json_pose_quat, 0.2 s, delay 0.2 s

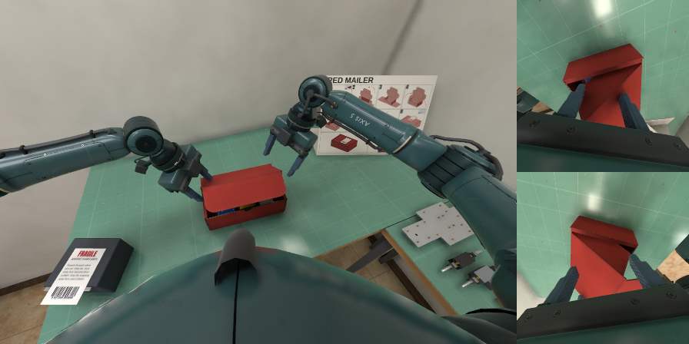R 481 -96 163, -8 32 -94, -78 -61 -14, 87. L 433 122 127, 8 -34 -94, 94 -28 18, 59. Base. Head -5 49. Camera 107 -6 549, 66 -5 -75, -8 -100 0
{"right": {"position": [0.481, -0.096, 0.163], "rotation": [0.130, -0.892, 0.420, 0.106], "gripper": 0.087}, "left": {"position": [0.433, 0.122, 0.127], "rotation": [0.162, 0.797, 0.577, -0.068], "gripper": 0.059}, "base": [0.000, 0.000, 0.000], "head": [-0.081, 0.850]}

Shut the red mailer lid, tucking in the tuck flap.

{"right": {"position": [0.461, -0.094, 0.185], "rotation": [0.075, -0.833, 0.536, 0.112], "gripper": 0.090}, "left": {"position": [0.433, 0.121, 0.126], "rotation": [0.161, 0.797, 0.578, -0.068], "gripper": 0.058}, "head": [-0.080, 0.850]}
